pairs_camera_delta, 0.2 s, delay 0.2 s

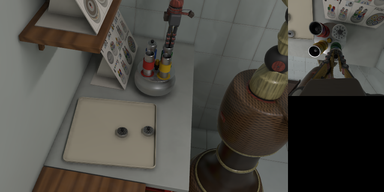R 127 -271 1592, -10 71 69, -6 -70 71, 13. Camera 1168, 9 -72 -69

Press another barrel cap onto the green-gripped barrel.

position x=+0 y=+1 z=+0 rotation rx=+0.0 ry=+0.0 rz=-0.1 grip=+11
